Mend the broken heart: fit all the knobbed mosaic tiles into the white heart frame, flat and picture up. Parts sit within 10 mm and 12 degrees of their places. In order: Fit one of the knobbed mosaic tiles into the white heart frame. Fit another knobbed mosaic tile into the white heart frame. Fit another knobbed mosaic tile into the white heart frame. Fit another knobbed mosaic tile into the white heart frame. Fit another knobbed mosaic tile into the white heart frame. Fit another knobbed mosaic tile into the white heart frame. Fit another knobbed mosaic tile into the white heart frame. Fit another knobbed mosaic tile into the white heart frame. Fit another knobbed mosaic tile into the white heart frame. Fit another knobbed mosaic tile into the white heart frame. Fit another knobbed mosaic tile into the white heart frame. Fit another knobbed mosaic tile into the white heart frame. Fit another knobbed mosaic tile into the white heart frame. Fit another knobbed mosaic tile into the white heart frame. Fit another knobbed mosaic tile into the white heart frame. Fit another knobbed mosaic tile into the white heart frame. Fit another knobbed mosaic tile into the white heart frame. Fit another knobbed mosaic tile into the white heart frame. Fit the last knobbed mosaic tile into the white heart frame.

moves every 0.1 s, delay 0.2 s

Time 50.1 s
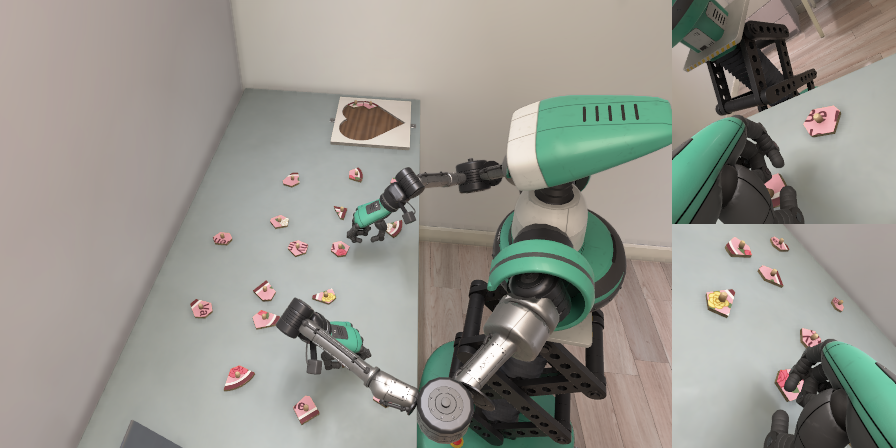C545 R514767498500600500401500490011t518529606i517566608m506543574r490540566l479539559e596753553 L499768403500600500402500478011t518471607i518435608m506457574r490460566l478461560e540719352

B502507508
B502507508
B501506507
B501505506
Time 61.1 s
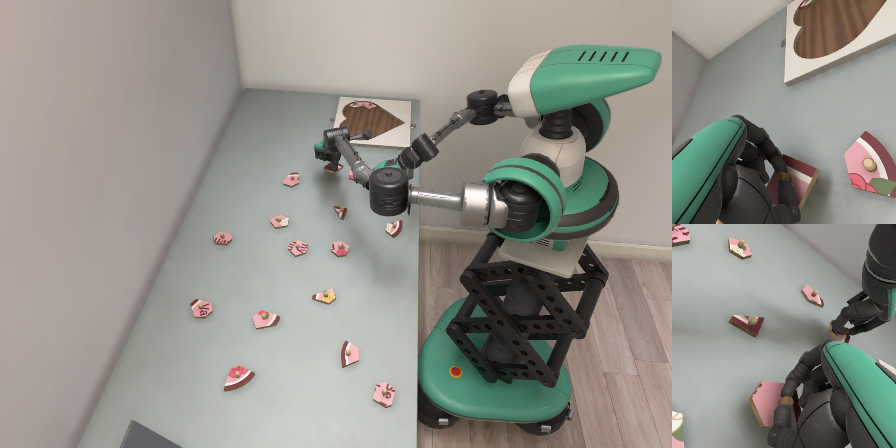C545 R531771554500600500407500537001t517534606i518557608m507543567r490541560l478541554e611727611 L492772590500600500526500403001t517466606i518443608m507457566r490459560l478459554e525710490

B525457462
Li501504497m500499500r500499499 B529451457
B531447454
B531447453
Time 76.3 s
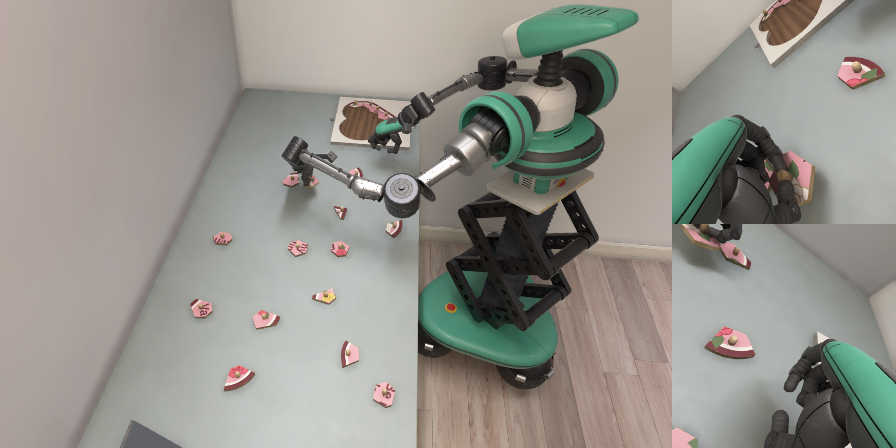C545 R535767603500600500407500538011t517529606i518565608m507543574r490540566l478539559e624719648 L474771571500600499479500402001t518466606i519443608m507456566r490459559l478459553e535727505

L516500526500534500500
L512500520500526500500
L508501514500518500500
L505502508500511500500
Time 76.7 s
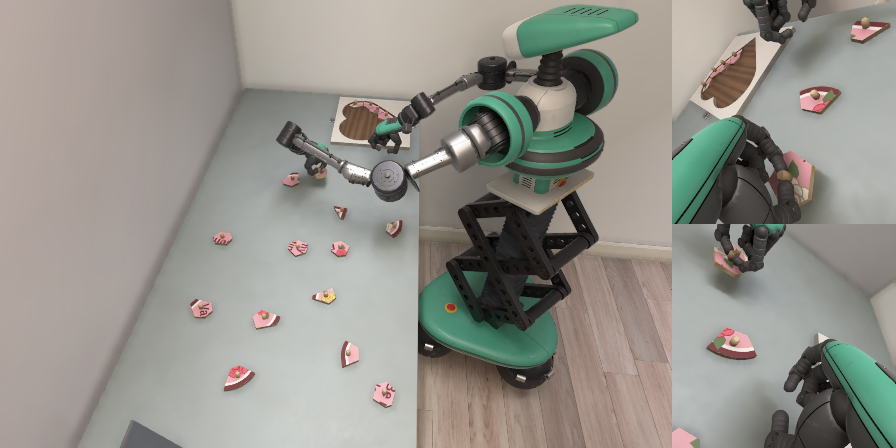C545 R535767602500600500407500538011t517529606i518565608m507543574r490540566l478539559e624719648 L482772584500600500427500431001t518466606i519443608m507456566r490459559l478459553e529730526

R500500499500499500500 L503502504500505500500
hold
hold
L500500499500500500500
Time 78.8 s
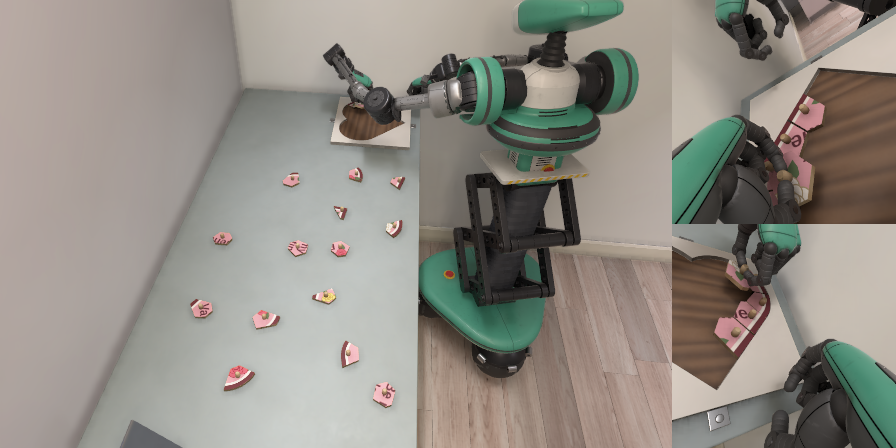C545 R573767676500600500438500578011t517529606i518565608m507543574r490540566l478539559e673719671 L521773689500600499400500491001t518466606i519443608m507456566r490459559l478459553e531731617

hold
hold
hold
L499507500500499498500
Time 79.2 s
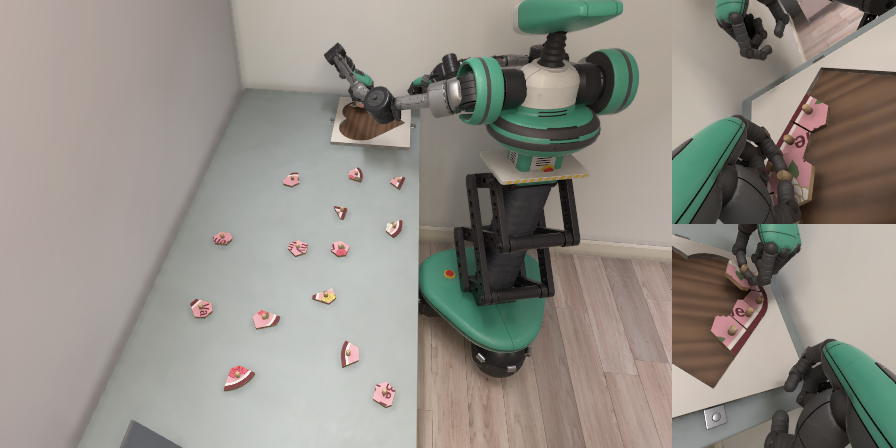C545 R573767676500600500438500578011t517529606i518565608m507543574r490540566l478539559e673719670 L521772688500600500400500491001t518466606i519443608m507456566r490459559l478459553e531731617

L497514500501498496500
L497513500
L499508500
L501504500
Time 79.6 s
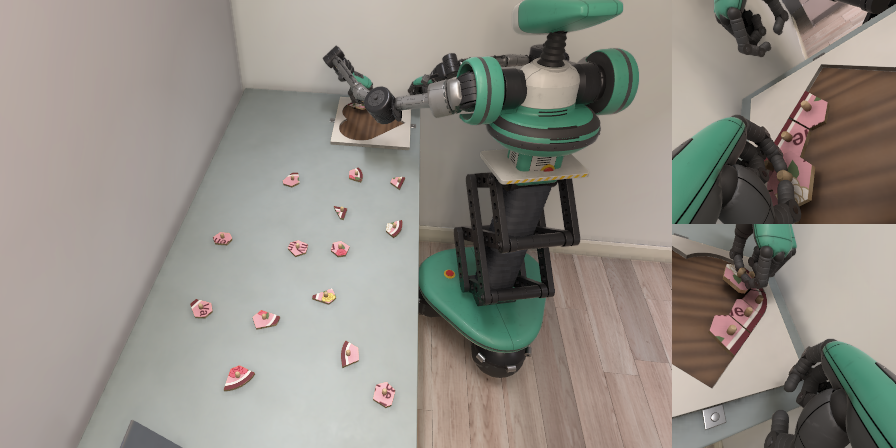C545 R573767676500600500438500578011t517529606i518565608m507543574r490540566l478539559e673719671 L520776689503600500401503489001t518466606i519443608m507456566r490459559l478459553e532731618

hold
hold
hold
L499501499
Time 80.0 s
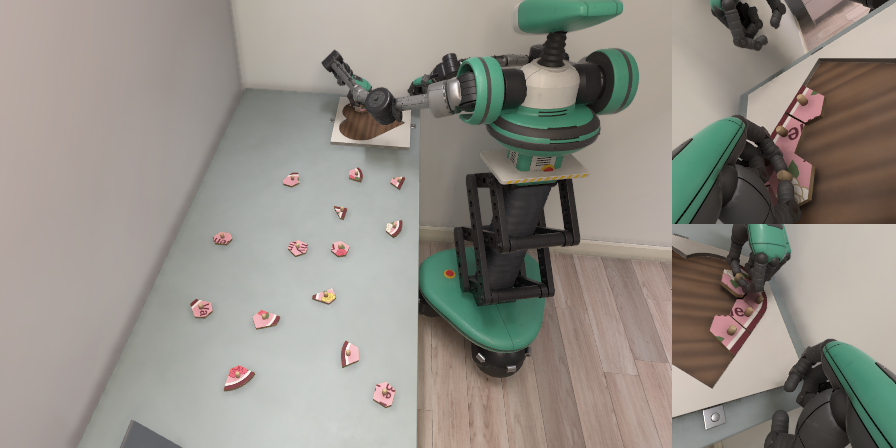C545 R573767676500600500438500578011t517529606i518565608m507543574r490540566l478539559e673719671 L520778689504600500401504489001t518466606i519443608m507456566r490459559l478459553e532732618

L499502498
L499503499
L500503500500499500500
L501504501t501499500i500504498
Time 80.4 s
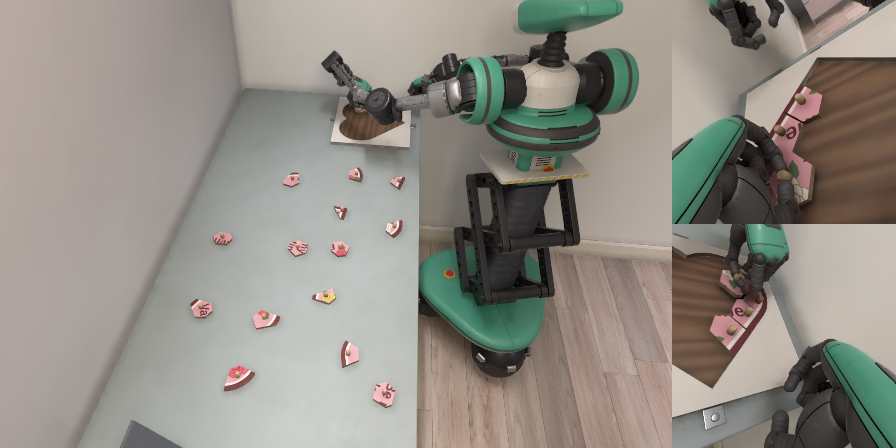C545 R573767676500600500438500578011t517529606i518565608m507543574r490540566l478539559e673719671 L520779688504600500401504489001t518466606i519443608m507456566r490459559l478459553e532732617

L501504501
L501504501
L501503501
L501502501
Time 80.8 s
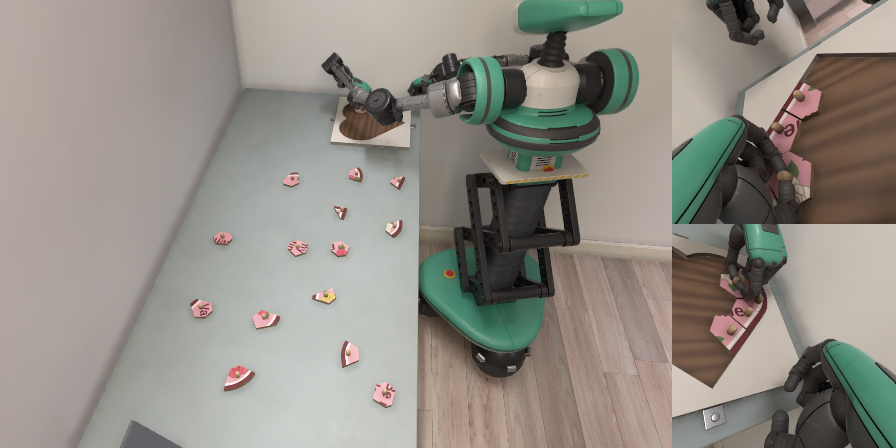C545 R573767676500600500438500578011t517529606i518565608m507543574r490540566l478539559e673719671 L520781689504600500401504488002t519466606i519443608m507456566r490459559l478459553e533733618

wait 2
Lt499499500i500502499
L500501500501500500500t500499500i500501500
L500501500500500500500t500501500i500499500
Lt500502500i500499500
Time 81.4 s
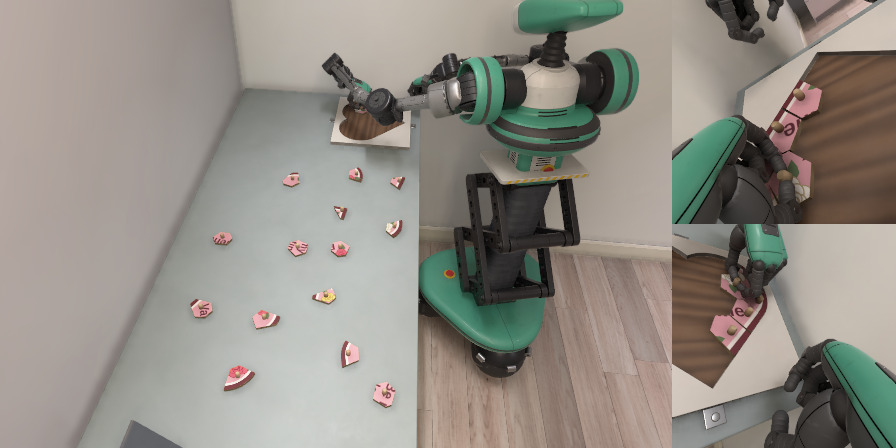C545 R573767676500600500438500578011t517529606i518565608m507543574r490540566l478539559e673719671 L520781689504600501401504488002t519466606i519443608m507456566r490459559l478459553e533733618

L500497500t500503501i500498500
L500491500t500503501i500497500
L500482499500499500500t500505500i499494500m500500501r500500501l500500501
L501478498500495500500t499502500i499494500m500501504r500501503l501502503
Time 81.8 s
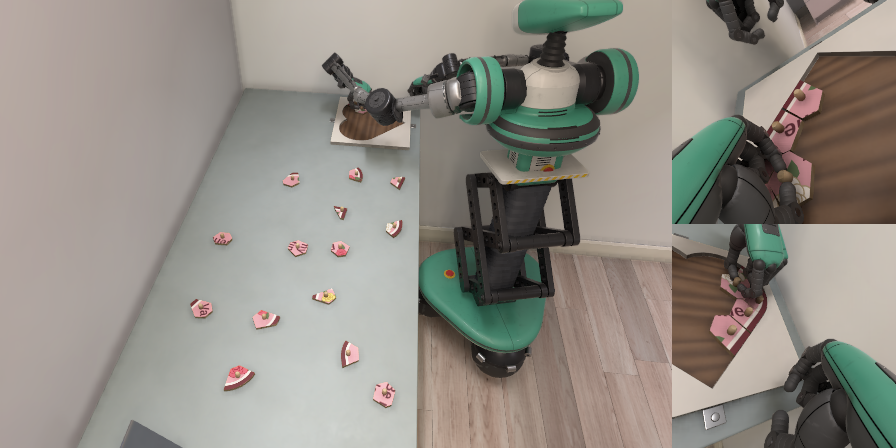C545 R573767676500600500438500578011t517529606i518565608m507543574r490540566l478539559e673719671 L520780689504600500401504488006t519469607i518441608m507456566r490459559l478459553e533733618

L501480497500487500500m500501505r500501505l500501504
L501484496499478501500m499501505r500501505l501501504
L502487494499469501500m499500504r500500502l500500502
L502490493500464501500r500500502l500500502
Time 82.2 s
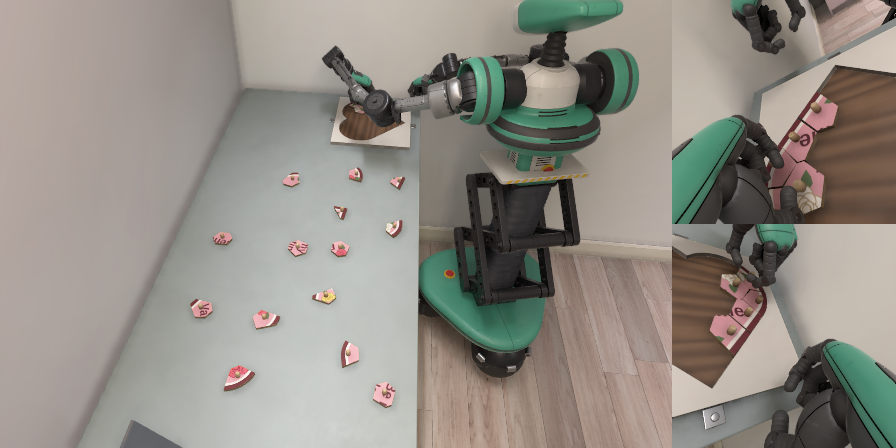C545 R573767676500600500438500578011t517529606i518565608m507543574r490540566l478539559e673719671 L520772688503600501403503474010t518471607i518435608m507457571r490460563l478460557e530732614

L503492493500464501500l500500501
L504494494499468500500e493485460
L503496496499476500500
L501498497500484500500
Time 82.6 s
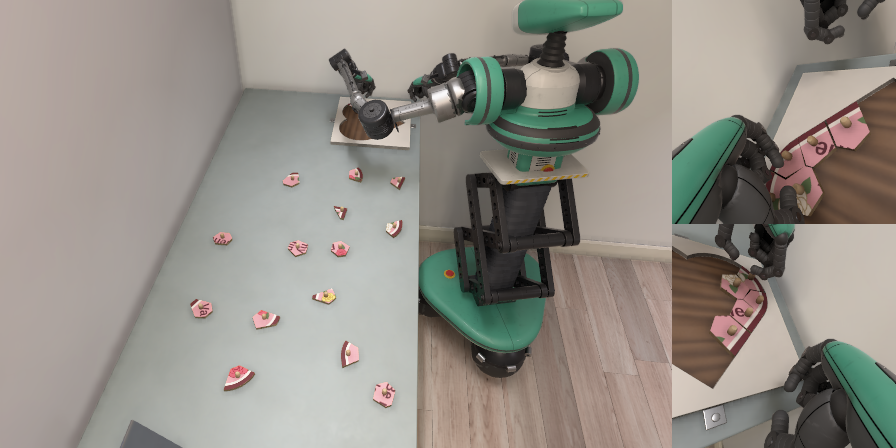C545 R573767676500600500438500578011t517529606i518565608m507543574r490540566l478539559e673719670 L521768685500600500433500426011t518471607i518435608m506457574r490460566l478461559e525727590

L500500498500492500500
L500500499
hold
L500500500500500500500
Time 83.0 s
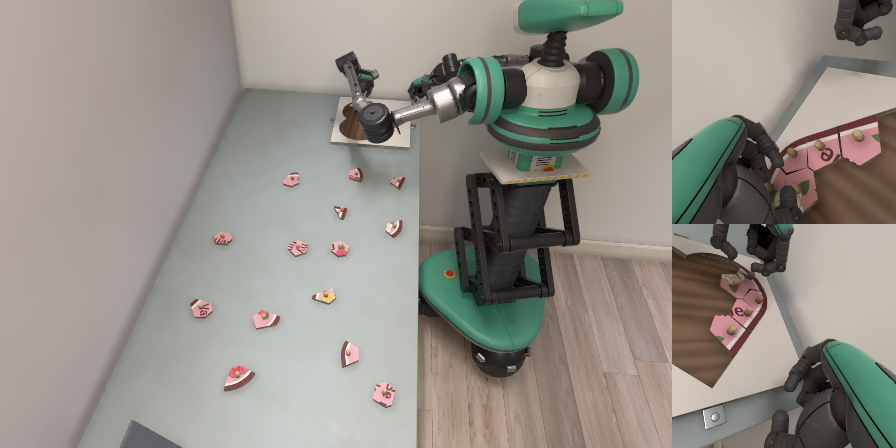C545 R573767676500600500438500578011t517529606i518565608m507543574r490540566l478539559e673719670 L522767685500600500445500417011t518471607i518435608m506457574r490460566l478461559e525727586

hold
B495502507
B486506519
B476511533
B467515546
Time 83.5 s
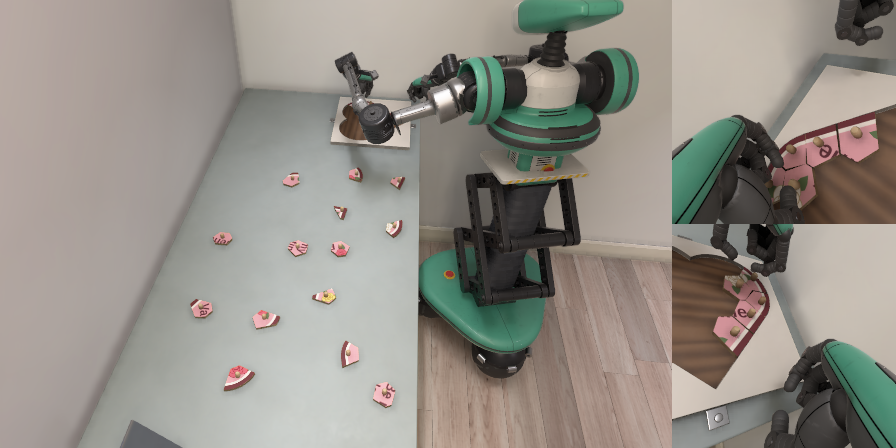C545 R570767673500600499436500577011t517529606i518565608m507543574r490540566l478539559e670719668 L519768680500600499447499415011t518471607i518435608m506457574r490460566l478461559e524727580

B461517555
B457519560
B456519562
B457518560
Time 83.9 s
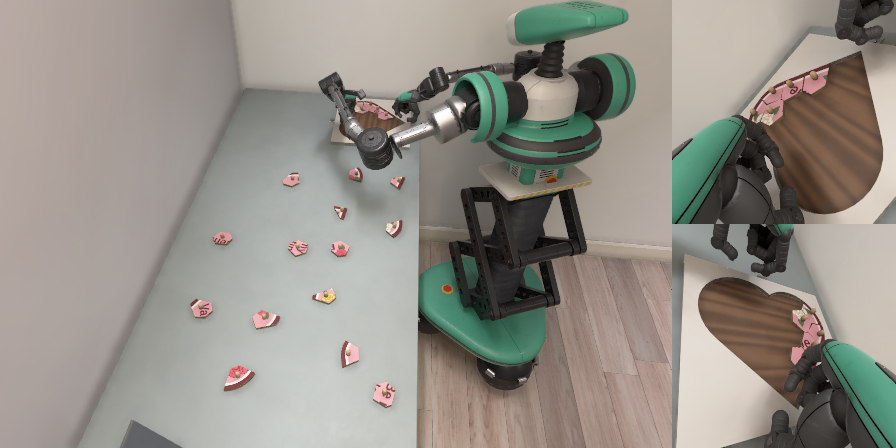C545 R555767645500600500426500567011t517529606i518565608m507543574r490540566l478539559e658719658 L503767645500600500459500409011t518471607i518435608m506457574r490460566l478461559e522727554

B461516555
B468514546
B476510534
B486506520
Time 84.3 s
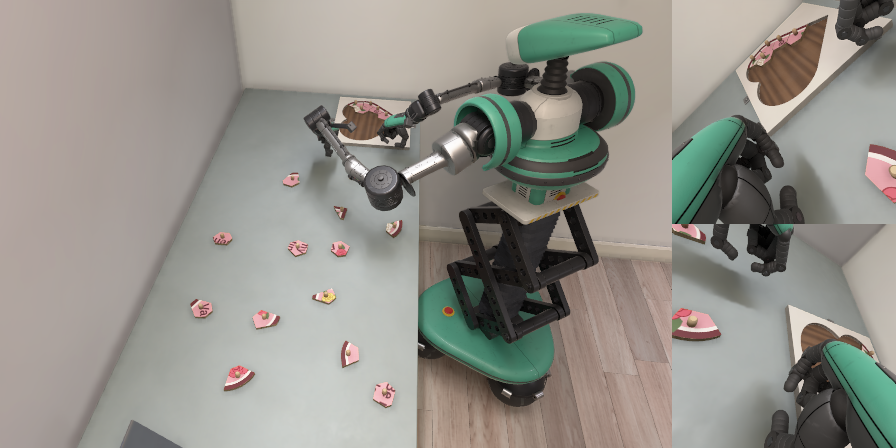C545 R540767604500600500415500552011t517529606i518565608m507543574r490540566l478539559e637719634 L489767595500600501477501403011t518471607i518435608m506457574r490460566l478461559e527727504

B495503508
B497506508
B493512517
B488519529
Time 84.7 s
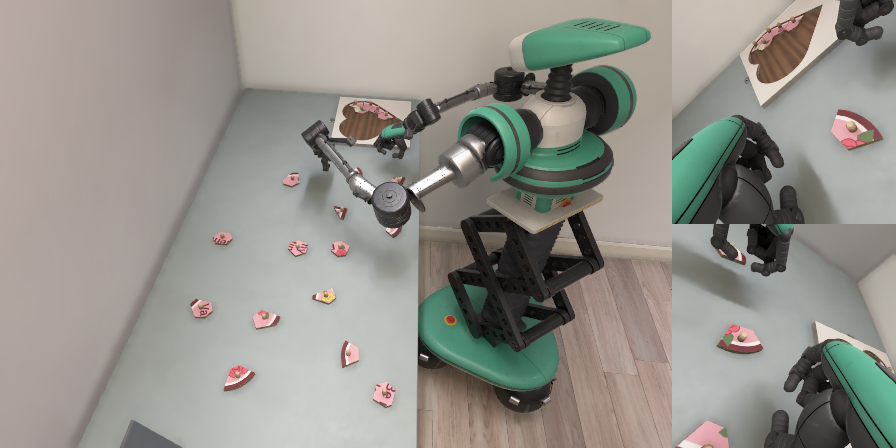C545 R538767596500600500413500548011t517529606i518565608m507543574r490540566l478539559e633719629 L488767584500600500481500402011t518471607i518435608m506457574r490460566l478461559e529727494

B483525538
B479529545
B477532550
B477534553
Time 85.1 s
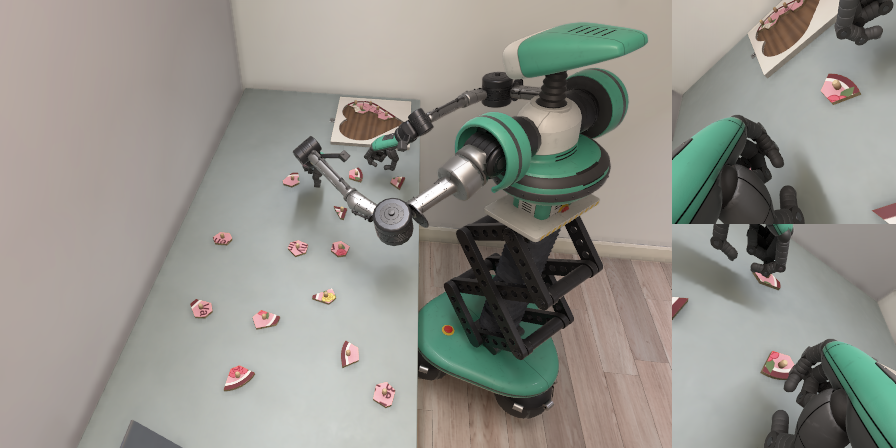C545 R527767572500600500408500538011t517529606i518565608m507543574r490540566l478539559e618719616 L479767555500600500492500400011t518471607i518435608m506457574r490460566l478461559e529727470

B477534553
B477532551
B479530548
B482526542
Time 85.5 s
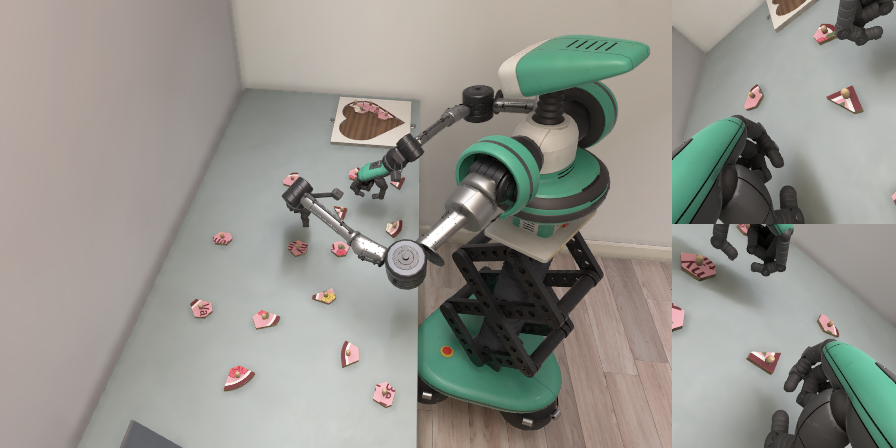C545 R517767537500600500403500523011t517529606i518565608m507543574r490540566l478539559e600719595 L471768512500600500508500400011t518471607i518435608m506457574r490460566l478461559e535727436

B485521533
B489515524
B495509514
hold
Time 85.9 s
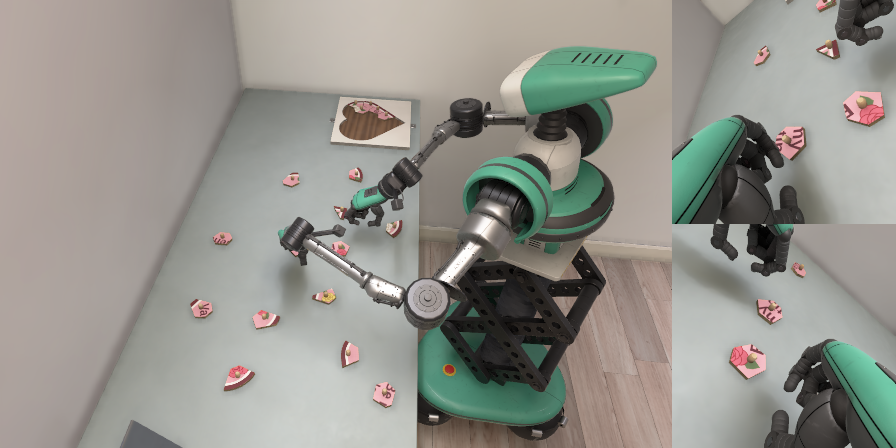C545 R514767512500600500401500513011t517529606i518565608m507543574r490540566l478539559e590719579 L471767483500600501519501402011t518471607i518435608m506457574r490460566l478461559e543727415

hold
hold
hold
hold
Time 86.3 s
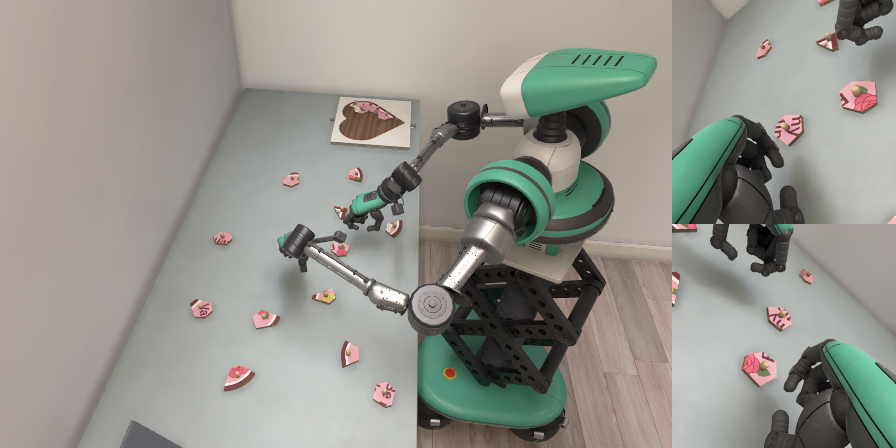C545 R513767512500600500401500512011t517529606i518565608m507543574r490540566l478539559e589719578 L471767482500600500519500402011t518471607i518435608m506457574r490460566l478461559e543727413

hold
hold
hold
hold
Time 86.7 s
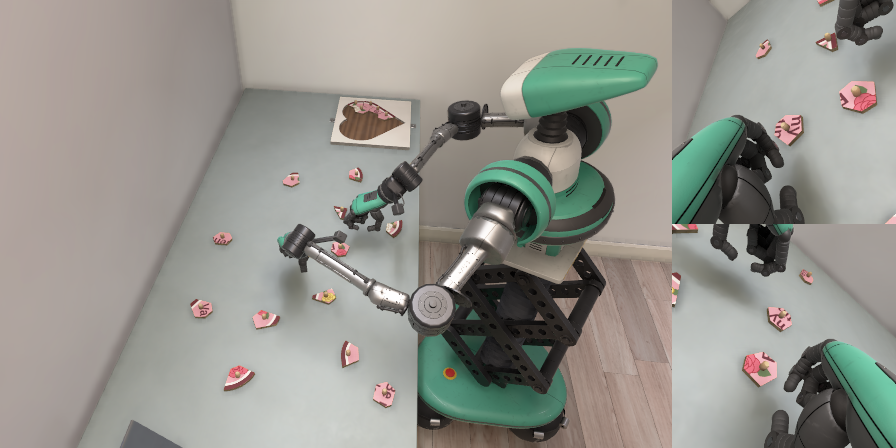C545 R513767511500600500401500512011t517529606i518565608m507543574r490540566l478539559e589719578 L471767481500600500519500402011t518471607i518435608m506457574r490460566l478461559e543727413

hold
R497500507 L503500497500493500500
R494501517500499500500 L506501493500485500500
R490503529 L510503489500475500500
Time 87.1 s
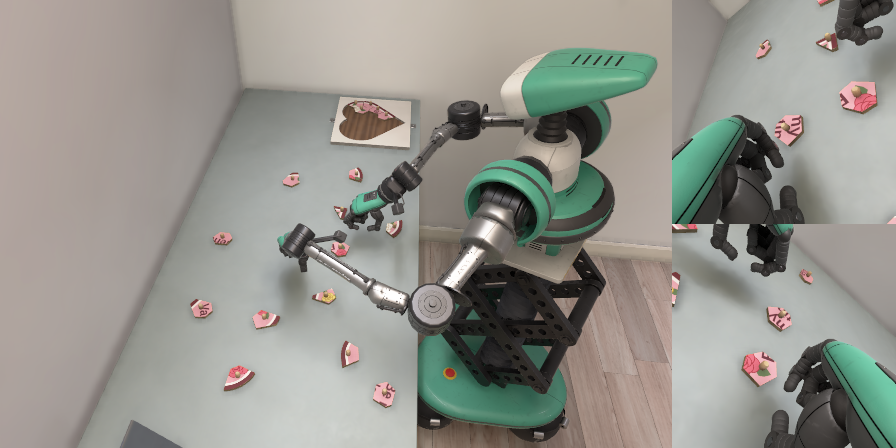C545 R513767512500600500401500512011t517529606i518565608m507543574r490540566l478539559e589719578 L471767481500600500523500403011t518471607i518435608m506457574r490460566l478461559e544727412

R487504538500498500500 L513503485500467500500
R484505546500498500500 L516503481500460500500
R482505550500498500500e511498522 L518503479500455499500
R483505546500498500500e510498518 L518504479500454499500
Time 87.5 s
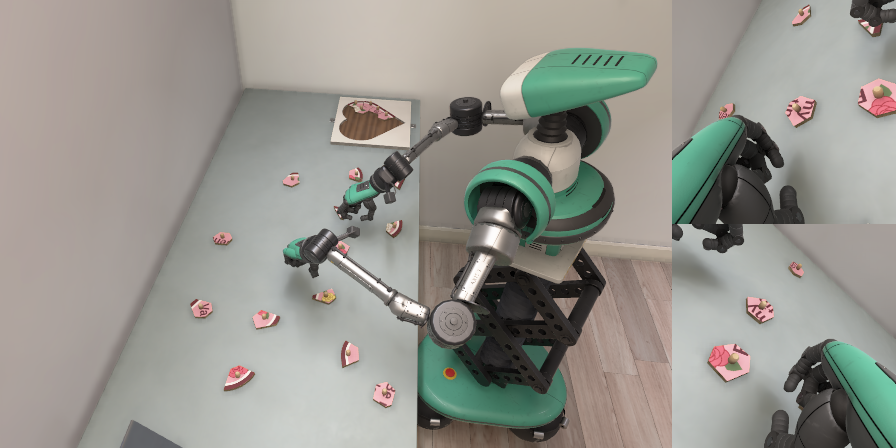C545 R508768525500600500400500510011t517529606i518565608m507543574r490540566l478539559e591719584 L476768475500600500559500419011t518471607i518435608m506457574r490460566l478461559e554734409

R486506540500498501500e508500513 L517504479499455500500
R489508531 L515505481499458500500e520515504
R493510521 L513506484500464500500
R496510512 L510508488500473499500
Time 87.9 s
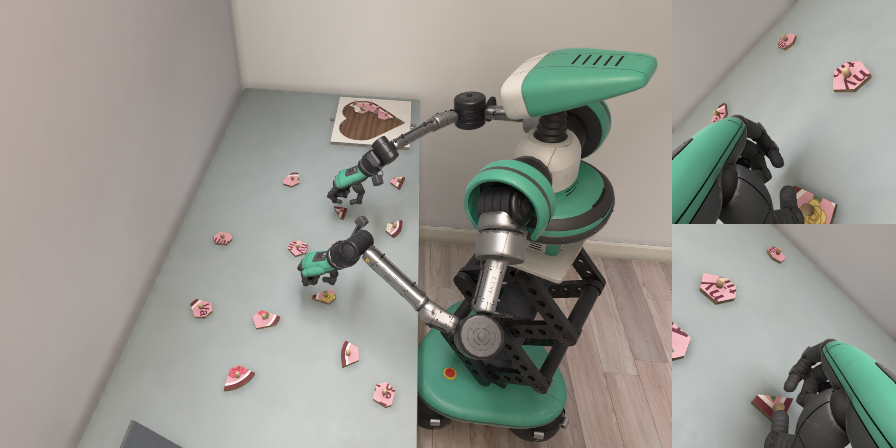C545 R501772545500600500400500507011t517529606i518565608m507543574r490540566l478539559e596719592 L484770465499600500598501482011t518471607i518435608m506457574r490460566l478461559e571744407

R497507506 L508509492499481499500
R499504502 L505509496499489499500
R500501500 L502508498500494499500
L501505500
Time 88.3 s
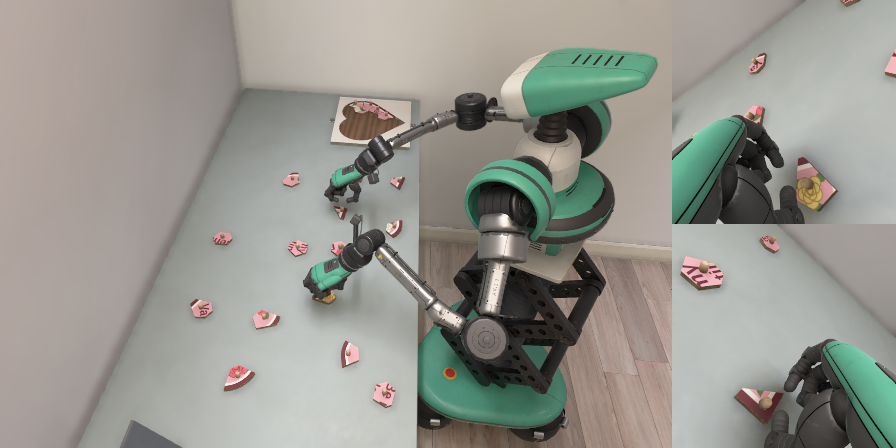C545 R500775549500600500400500507011t517529606i518565608m507543574r490540566l478539559e597721592 L487774461500600500599500513011t518471607i518435608m506457574r490460566l478461559e574747409

hold
hold
hold
R498506497 L499505504
R497512494 L499510507
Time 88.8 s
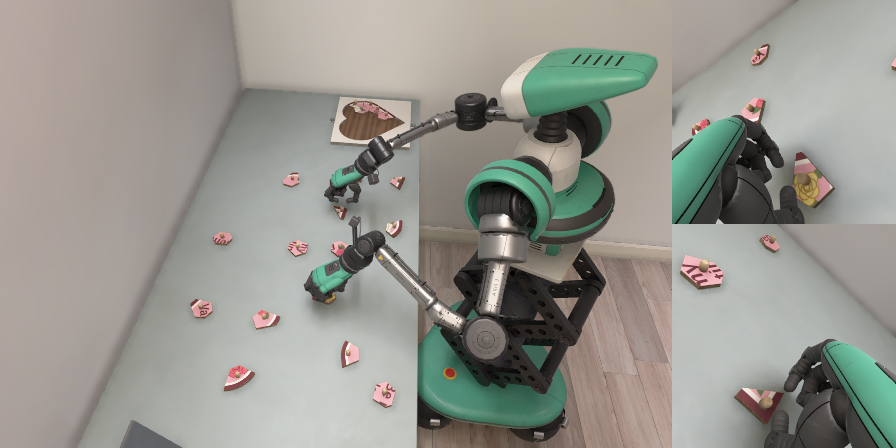C545 R500775549500600500400500507011t517529606i518565608m507543574r490540566l478539559e597721592 L488775461500600500599500515011t518471607i518435608m506457574r490460566l478461559e575748409

R498515495 L499513505
R500514498 L500512502
R500510500 L501510501
R500506500500499500500 L500507500
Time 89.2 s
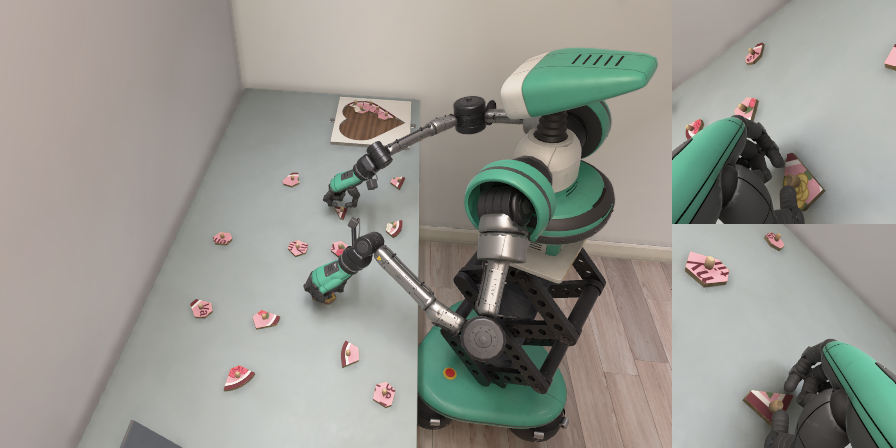C545 R499780547500600500400500507011t517529606i518565608m507543574r490540566l478539559e596724590 L487779463500600500599500515011t518471607i518435608m506457574r490460566l478461559e574749410

hold
R500501500
hold
hold
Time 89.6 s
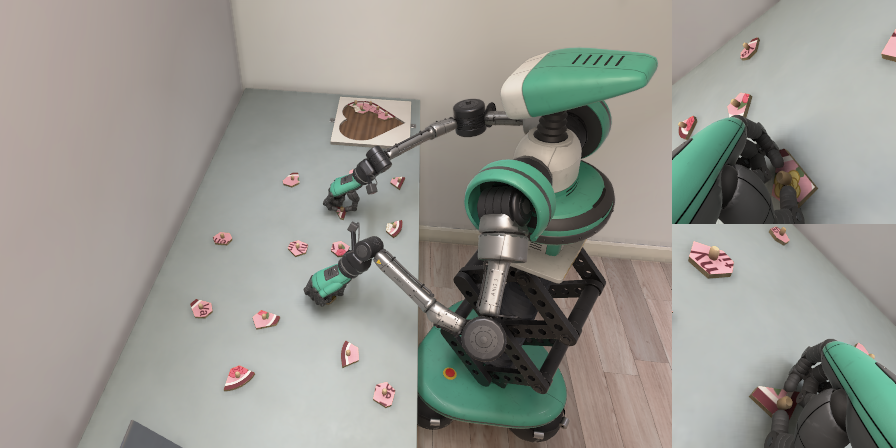C545 R499783547500600500400500506011t517529606i518565608m507543574r490540566l478539559e596724589 L487782463500600500599500515011t518471607i518435608m506457574r490460566l478461559e575749410

R501499500t500503500i500497500 L501499500499500500500t499497500i500503500
R501499500499500500500t500505500i500495500 Lt500495500i501505500
Li501505500
R500500499500500500500t500503500i501495500 Lt500497500i501505500
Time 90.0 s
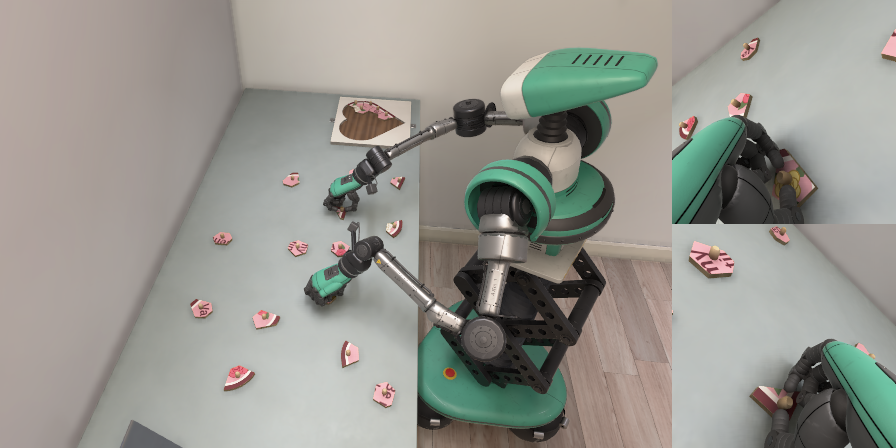C545 R499783547500600499400500506007t517531606i518563608m507543574r490540566l478539559e596725590 L487782463500600500599500515007t517469607i518437608m506457574r490460566l478461559e575749410

R500500499501500500500i501495500 Li500505500
Rt500502500i501495500 Lt500499500i500505500
Rt500498499i500499499 Lt500502499i500501499
R501499500t500501498i500498498m500500498r500500498l501500499 L501499500t500499498i500502498m500500499r500500499l501500499
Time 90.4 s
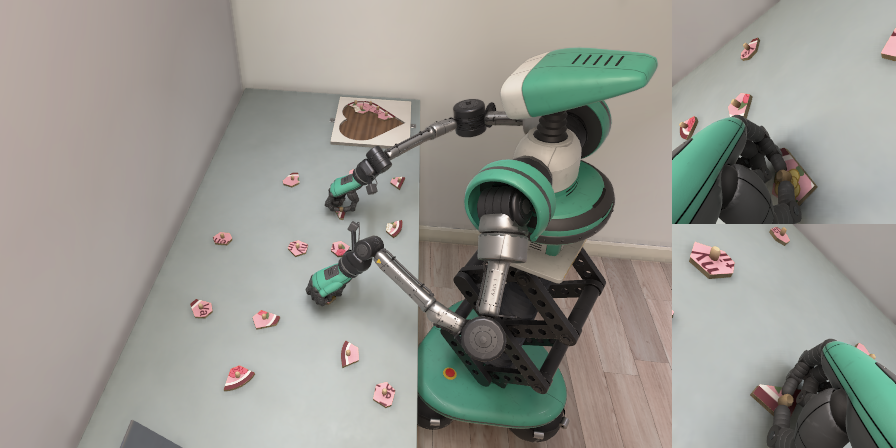C545 R499783547500600500400500506002t517534607i519558608m507543574r490540566l478539559e596724589 L487782463500600500599500515002t518466607i518442609m506457574r490460566l478461559e574749410

R501494500m500500497r500500497l501500497 L501495500m500500497r500500497l501500497
R500488501t500503499i500498499m500500497 L500489500t500497499i500503499e497496497
R499482503500501500500i500497499m500500497r500500497l500500498 L501482500501502500500m500500497r500500497e496495497
R497478507m500500497r500500497l500500498 L502479500501505500500m500500497r500500497l500500498e498495496
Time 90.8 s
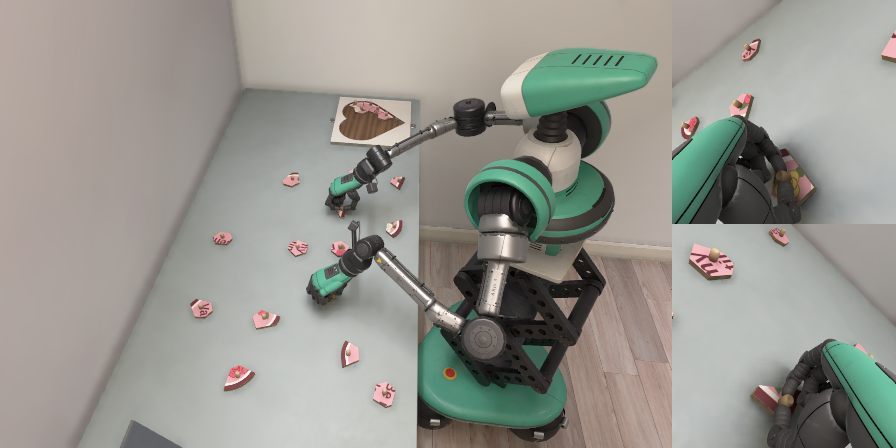C545 R499780547500600500400500506002t517534606i518557607m507543571r490540563l479539557e596723590 L487779463500600500599500515001t517466606i518442607m506457571r490460563l479461557e574748410

R492480518500503500500t501502499m500500497l500501498 L504481500500514500500t500497499i500503499m500500497
R486485529500506500500m500500497r500501498 L506486500499524500500m500500497r500499498l500499498
R483492538500507500500e498491500 L510492500500534500500i501504499m500499498
R482497540500507500500 L512496500500540500500
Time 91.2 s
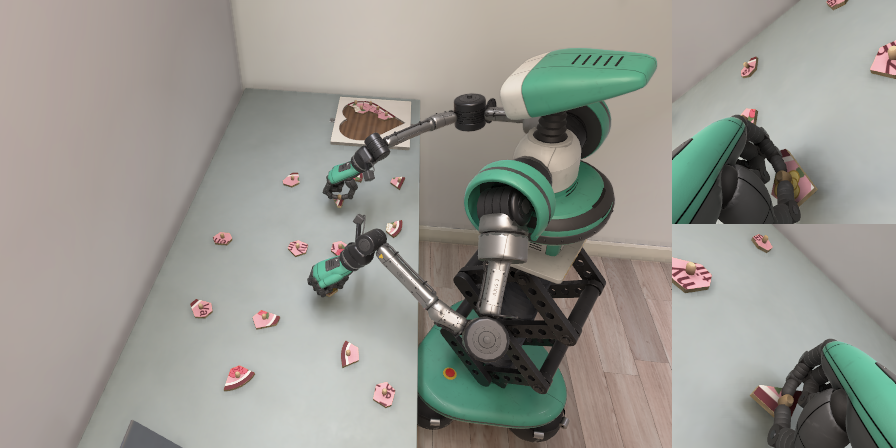C545 R495772555500600500401500511001t518534606i518557608m507544567r490540560l478540555e596720591 L489772463500600500600500494001t517466606i518443608m506456568r490460560l478460555e576746407

R485500533500506501500 L511498499500539500500
R489502523500504501500 L509500499501535500500
R494503514500502500500 L506500499501526500500
R497502507500502500500 L504500500500517500500
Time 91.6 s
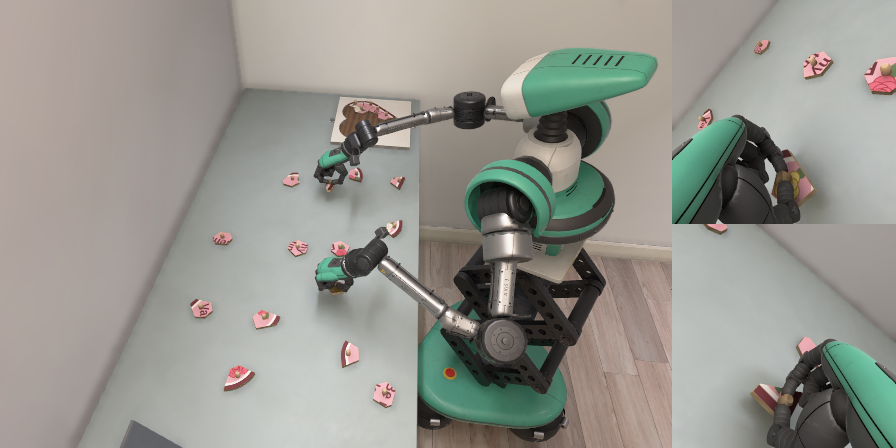C545 R489772568500600499402500519001t518534606i518557608m507544566r490541560l478541554e595718590 L493771463500600499584499446001t517466606i519443608m506456567r490459560l478460554e581743404

R499501503 L502500500500508500500
L501499500
hold
hold
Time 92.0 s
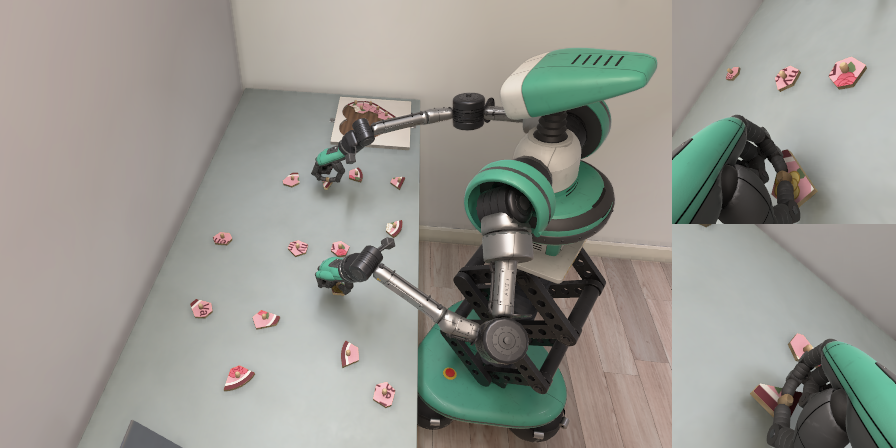C545 R488773571500600499402500521001t518534606i518557608m507544566r490541560l478541554e594718589 L495771463500600500571500429001t517466606i519443608m506456567r490459560l478460554e581741404

B500499499
B501495490
B502487473
B503478456
B504471444
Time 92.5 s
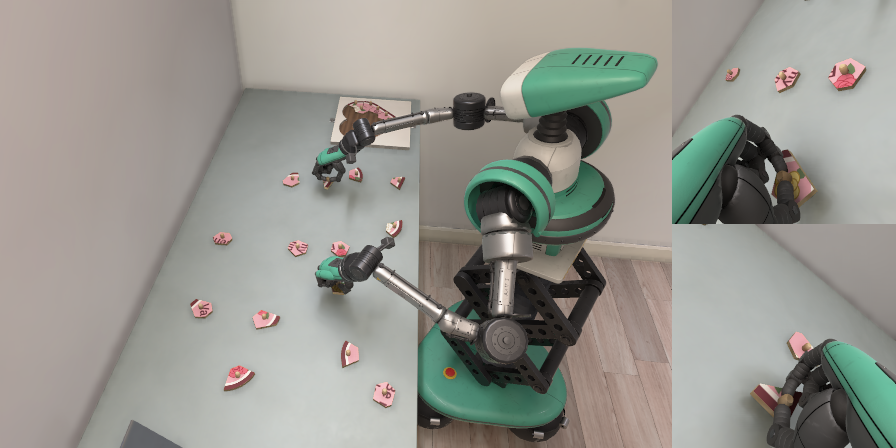C545 R490773574500600500403500523001t518534606i518557608m507544566r490541560l478541554e598718593 L494771466500600501569500428001t517466606i519443608m506456567r490459560l478460554e579741408

B504469440
Lt501498500i500504498r500499499 B504471444
B503477454
B502485470
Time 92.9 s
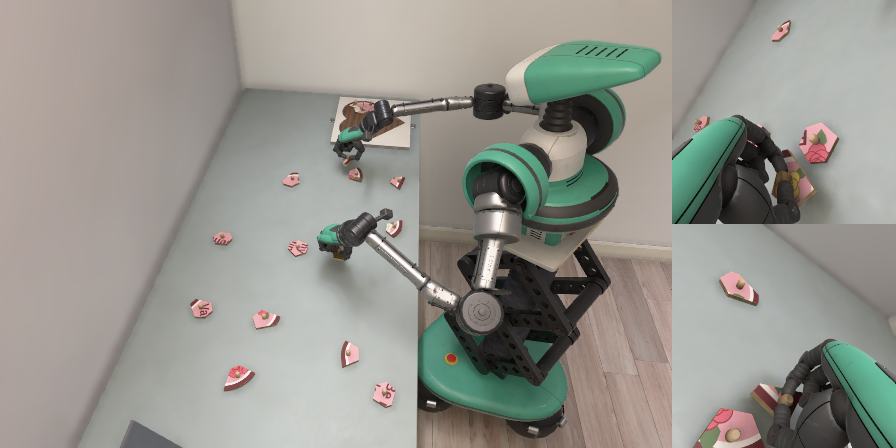C545 R511773610500600499408500539001t518534606i518557608m507544566r490541560l478541554e622718608 L498771502500600500556500417001t517466606i519443608m506456567r490459560l478460554e570741429

B501494486
B504496487
Rt499502500m500501500r500501499l500500499 B510492473
B516486455
